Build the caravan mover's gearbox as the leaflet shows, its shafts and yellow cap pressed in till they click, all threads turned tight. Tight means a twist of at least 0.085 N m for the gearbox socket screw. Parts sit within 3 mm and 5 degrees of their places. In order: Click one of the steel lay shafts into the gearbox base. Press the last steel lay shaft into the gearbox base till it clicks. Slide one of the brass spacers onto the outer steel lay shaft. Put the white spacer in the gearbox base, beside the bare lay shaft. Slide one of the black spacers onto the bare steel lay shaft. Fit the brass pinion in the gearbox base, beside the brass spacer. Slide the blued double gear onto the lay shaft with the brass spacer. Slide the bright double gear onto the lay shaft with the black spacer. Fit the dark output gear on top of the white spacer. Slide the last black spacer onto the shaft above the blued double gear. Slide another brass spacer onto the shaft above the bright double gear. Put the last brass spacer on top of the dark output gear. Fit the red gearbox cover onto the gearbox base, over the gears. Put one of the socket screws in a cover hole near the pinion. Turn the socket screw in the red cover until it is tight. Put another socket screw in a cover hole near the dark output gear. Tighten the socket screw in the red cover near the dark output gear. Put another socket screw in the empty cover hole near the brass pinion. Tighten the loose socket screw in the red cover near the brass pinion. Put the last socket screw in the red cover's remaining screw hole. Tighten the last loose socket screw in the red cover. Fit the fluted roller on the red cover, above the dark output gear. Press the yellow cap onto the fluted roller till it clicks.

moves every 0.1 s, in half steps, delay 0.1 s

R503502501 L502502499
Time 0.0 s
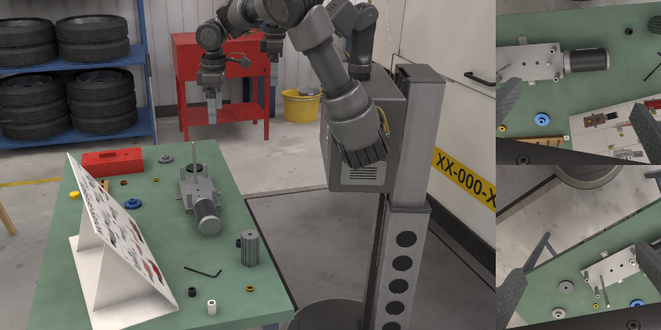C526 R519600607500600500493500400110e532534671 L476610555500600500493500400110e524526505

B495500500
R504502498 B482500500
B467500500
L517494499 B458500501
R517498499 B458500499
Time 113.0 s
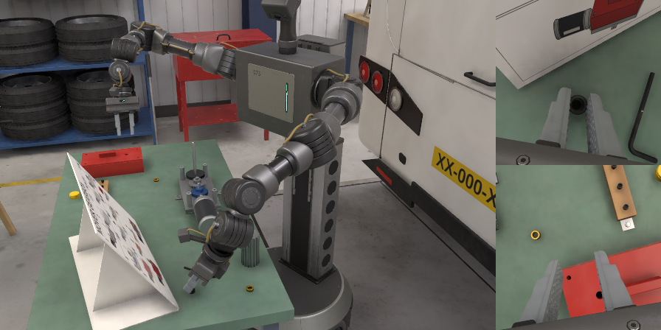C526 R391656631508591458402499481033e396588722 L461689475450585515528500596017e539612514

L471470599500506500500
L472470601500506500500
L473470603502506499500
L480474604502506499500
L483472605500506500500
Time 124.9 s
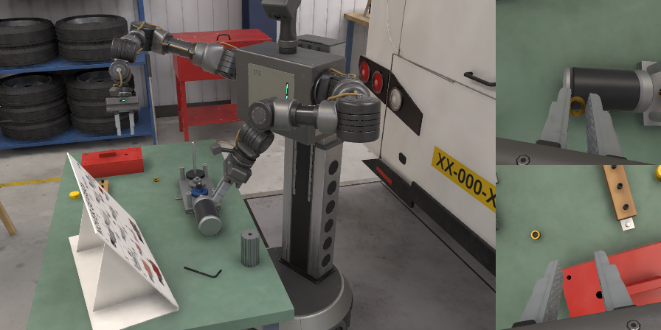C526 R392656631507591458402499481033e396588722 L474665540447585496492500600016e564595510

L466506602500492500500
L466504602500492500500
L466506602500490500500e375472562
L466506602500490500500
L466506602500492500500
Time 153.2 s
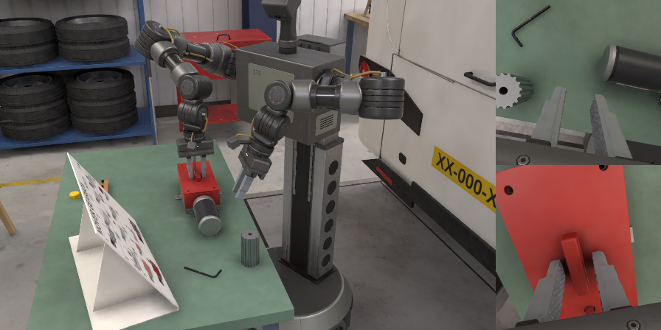C526 R457675589500600500403500477029e425574633 L491656525458590490477500597026e576583512

R484440499496502500500 L536480468
R463432495492506497500 L558490444
R431456490486510498500 L569494430502500499500
R405488485480512496500 L573496424
R391512484479514497500 L570500428499500498500e566520509
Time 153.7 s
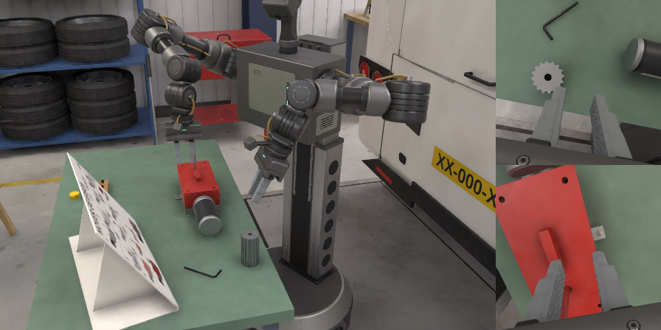C526 R446662587501600492402500482029e420567643 L503651512458590491477499597026e591585512

R388520486477514498500 L563506436e555518510
R390522487477514498500 L542518458
R390522487475514498500 L524528480
R389522485476514500500e459542550 L508522494
R389524485476514500500e467542542
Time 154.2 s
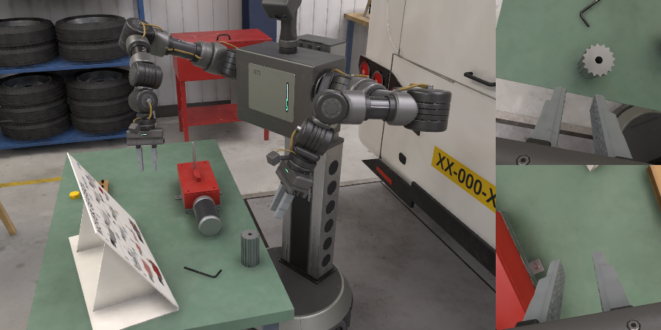C526 R416667583502596471400500495029e405576659 L515655500459591490477500597026e605591514

R389522485476516500500
R391522484477516502500
R394524485477514502500
R401528486477512502500
R434534491484508503500
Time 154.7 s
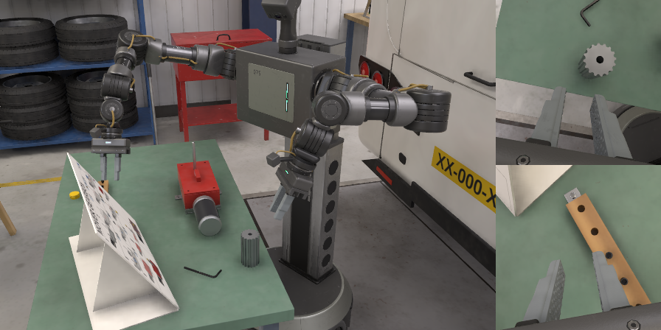C526 R386673578497588452400501508029e397588670 L515656500459591490476500597026e605592514

R471536496492504502500
R495522498
R502508499
hold
hold
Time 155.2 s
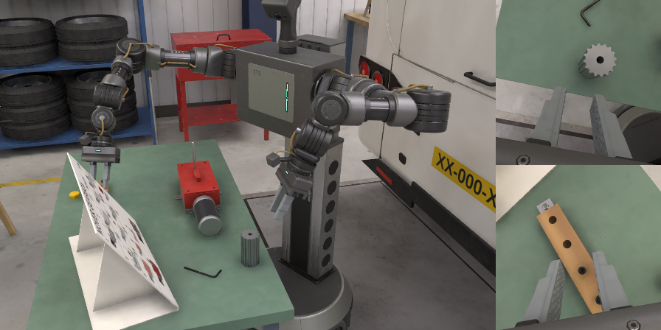C526 R379679577495585447401500510029e395595672 L515656500459591490476500597026e605592514

hold
R503512501
R503524501
R503536501
R503538501
R503530501
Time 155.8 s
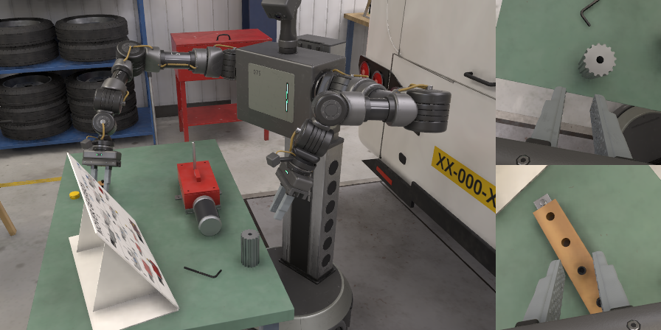C526 R380683577495585447401500510029e394598671 L515656500459591490476500597026e605592514

R501518502
R501508502
hold
hold
R503500501500502500470
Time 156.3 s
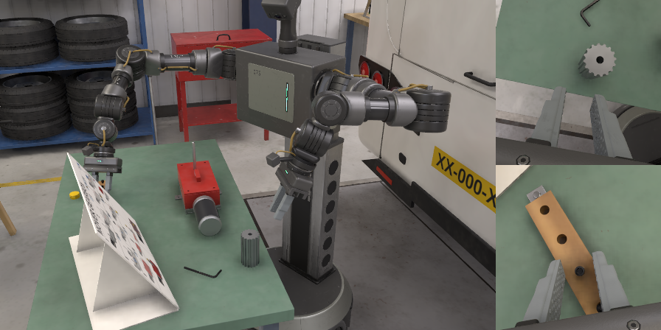C526 R380688577495585447401500510029e394601670 L515656500459591490476500597026e605592514

hold
hold
hold
hold
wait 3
R502484504
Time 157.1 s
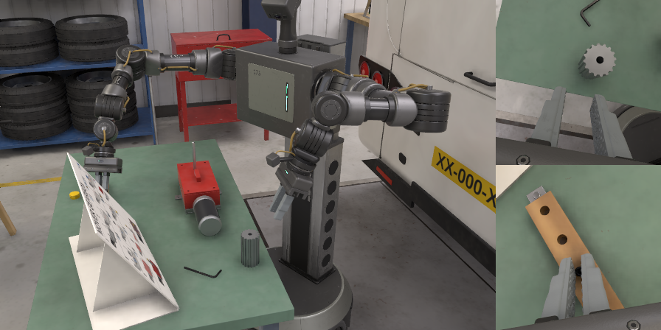C526 R380688577494585447401500511008e394601670 L515656500459591490476500597026e605592514

R503466503
R510444502e505464497
R522430501e507454501
R553432500501502502500e509452500
R581450500500504500500e510462493
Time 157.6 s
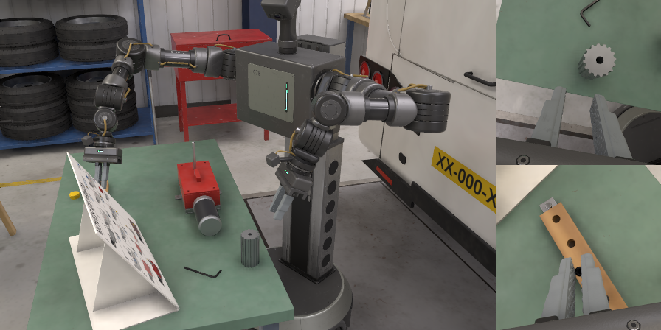C526 R382677577494585447401500511008e395594672 L514656500459591490476500597026e605592514

R600470498500506500500
R605484498500506500500
R609490498502506499500
R609488498502506499500
R611488497500506500500
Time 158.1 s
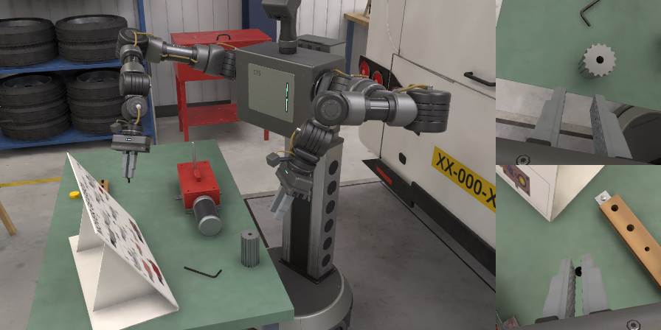C526 R407669576491585448401500517008e398585669 L515656500459591490476500597026e605592514

R611490497500506500500e533474438
R609490498500506500500e542472430
R609490498500506500500e550470426
R610490500502506499500
R607488499502508499500
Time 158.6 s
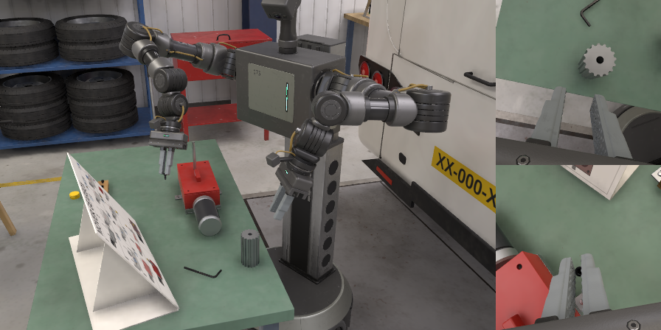C526 R436665575488585448402500522008e408577652 L515656500459591490476500597026e605592514

R605492498500508500500
R598498498500506500500
R568516499
R534528502500502500500
R510524502
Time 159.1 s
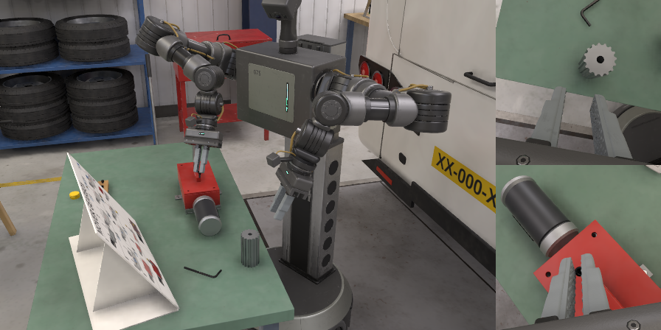C526 R461665575485585450404500527008e426571633 L515656500459591490476500597026e605592514

hold
L501500502
hold
hold
hold
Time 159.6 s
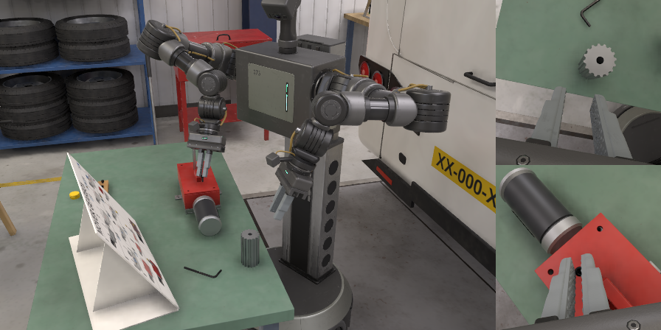C526 R462667575485585449404500528008e427573631 L515656500459591490476500597026e605592514

R512502497
R523504492
R537506485
R543506482e535504471
R534510487e527506477
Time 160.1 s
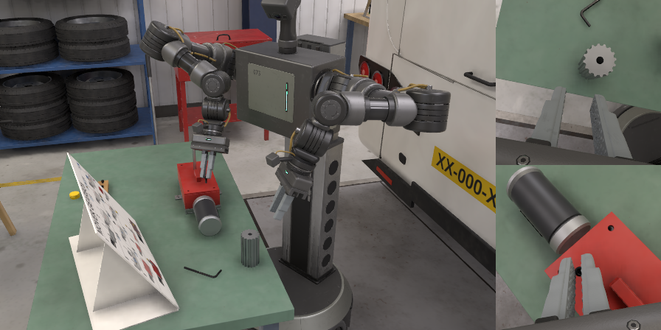C526 R466668573485585449404500528008e431574628 L515656500459591490476500597026e605592514

R519514493
R508518498
R501514502
R501508502
hold
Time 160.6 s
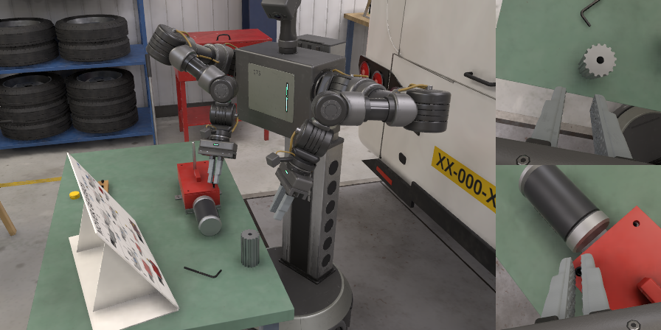C526 R471671570485585450404500528008e436576623 L514656500459591490476500597026e605592514

R505502502
hold
hold
hold
R503504501
R503508501
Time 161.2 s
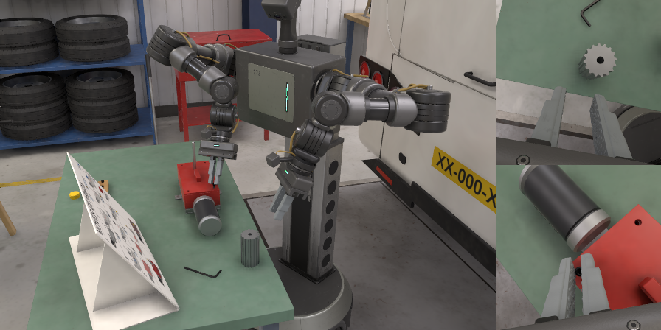C526 R471672570485585449404500528008e436576623 L515656500459591490476500597026e605592514

R501510502
R501510502
hold
hold
hold
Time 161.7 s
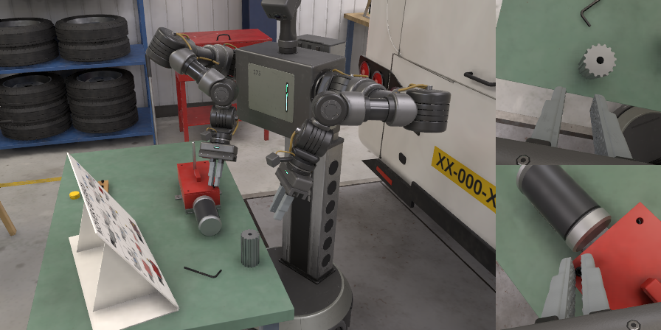C526 R471673570485585449404500528008e436577622 L515656500459591490476500597026e605592514

R502502504500500500510
R501502502500500500509
R501502502
hold
hold
hold
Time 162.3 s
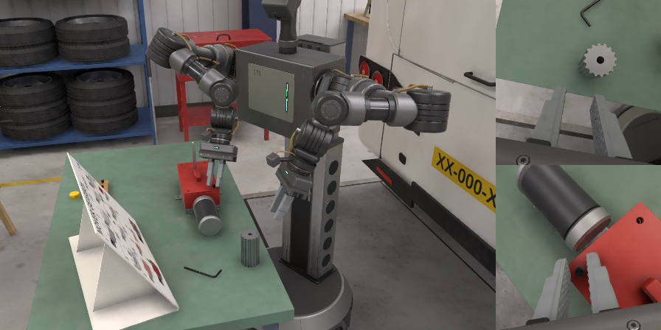C526 R471674570485585449404500528018e436578622 L515656500459591490476500597026e605592514

R501500502505496497500
R502500504514488496500
R504502505522482494500
R504502505524480495500
R503502503524478495500
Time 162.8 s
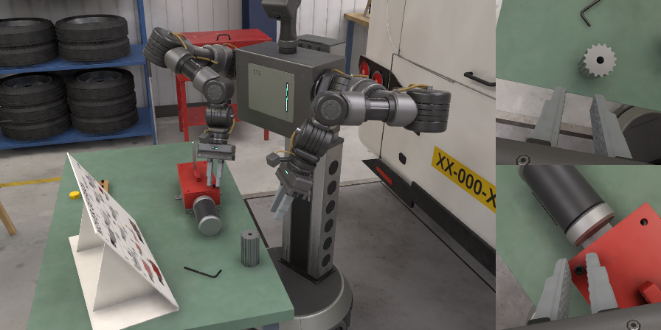C526 R471674571492591459402500519017e433578625 L515656500459591490476500597026e605592514

R504502505524478495500
R503502505525480497500
R503502505524480500500
R502502504524480500500
R502502504524480500500
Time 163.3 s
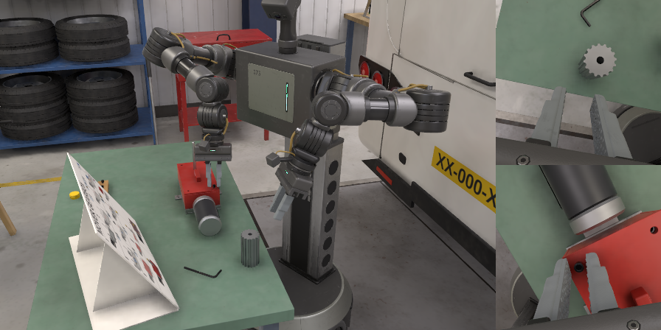C526 R472674571500598479400500499017e432578625 L515656500459591490476500597026e605592514

R503502505525480502500
R501502506526480503500
R502500504519486502500
hold
R502502504503498501500
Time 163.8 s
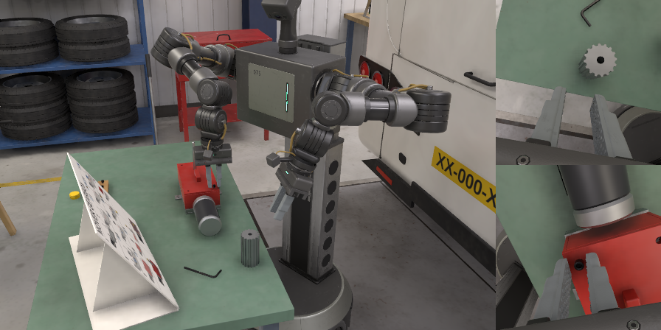C526 R472674572501600500401501484017e440577620 L515656500459591490476500597026e605592514

hold
hold
R501502502498546501483e496506500
R501502502498592501500
R501500502500610500500
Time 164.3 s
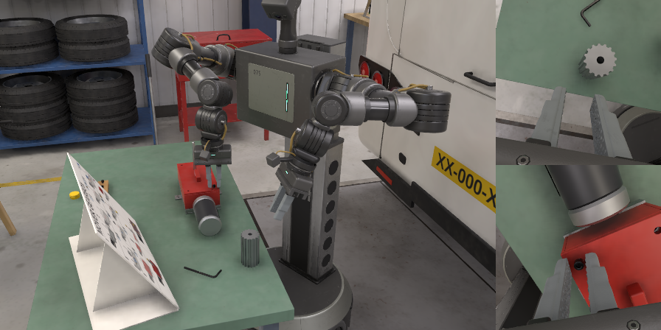C526 R472674572500600500400500506010e441577620 L515656500459591490476500597026e605592514

R501500502500612500500
R501500502500614500500
R501500502500614500500e490524498
R501500502500614500500e499508498
R501500502500614500500e499506498
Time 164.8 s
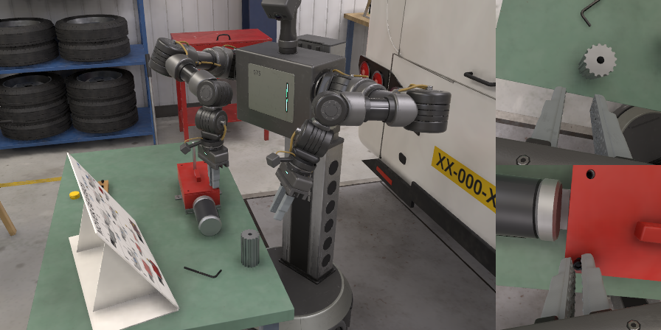C526 R472674572500600500454500589008e437584619 L515656500459591490476500597026e605592514

R501500502500614500500e502498499
R501500502500612500500e500500500
R501500502500612500500e502500499
R502500504500612500500e499506498
R502500504500612500500e500500500
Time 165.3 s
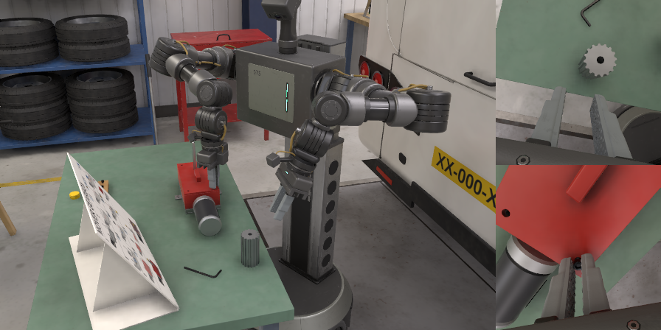C526 R472675572500600500554500584008e438584619 L515656500459591490476500597026e605592514

R502502504500612500500e503504497
R502502504500612500500e502500499
R502502504500598500510
R502502504500522500508
R502500504502438499500
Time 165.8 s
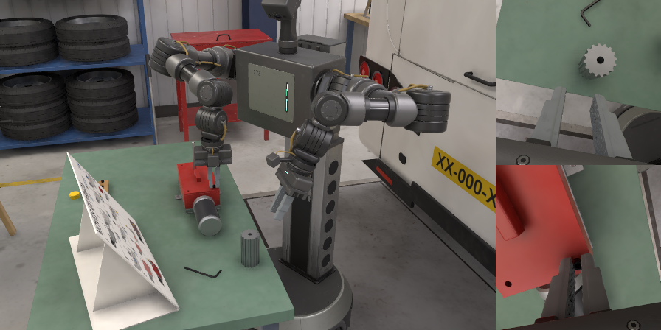C526 R471675572500600500600500508012e438584619 L515656500459591490476500597026e605592514

R502500504500396500500e513476500
R501500502500388500500
R501500502500388500500
R501500502500394500500
R501502502500420500500e513482500
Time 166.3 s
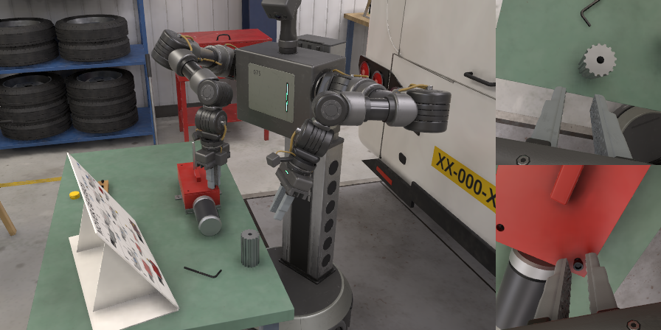C526 R471675572500600500553500585016e440579619 L515656500459591490476500597026e605592514

R501502502500448500500
R502500504500460500500
R501500502500464500500
R501500502500464500500
R501502502498460501500
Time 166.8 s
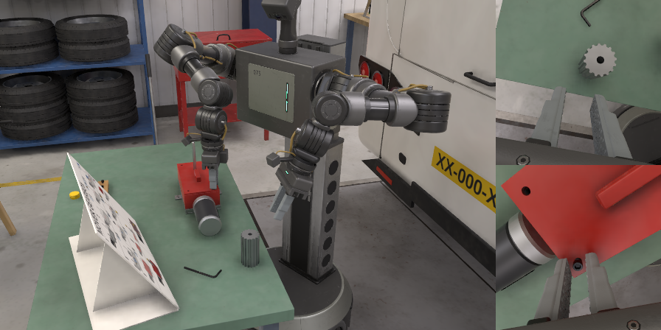C526 R471675572500600501508499600016e443575620 L515656500459591490476500597026e605592514

R503502501498434501500
R503500501500406500500e518480501
R501500502500392500500e513484500
R502500504500390500500e504496500
R501500502500390500500e495508498
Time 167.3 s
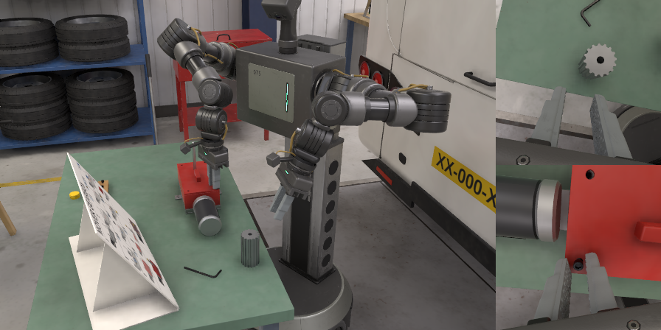C526 R472675572500600500437500578016e446571620 L515656500459591490476500597026e605592514

R501502502500390500500
R501502502500390500500e499502498
R502500504500388500500e499504498
R502500504500388500500e496506500
R501500502500390500500e496508500
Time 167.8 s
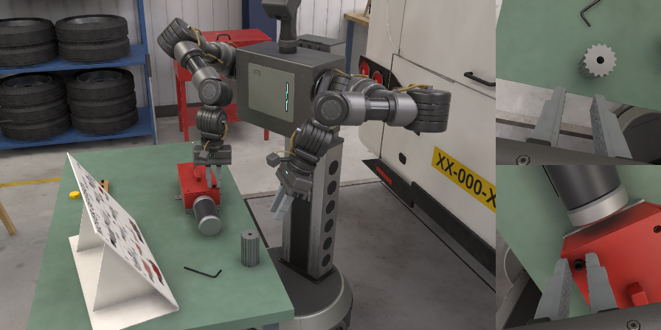C526 R472675572500600500401500487016e446571620 L515656500459591490476500597026e605592514

R501502502500390500500
R503502501500390500500e501502497
R503500501500390500500e499504498
R501500502500388500500e495508498
R499502503500390500500e497506499
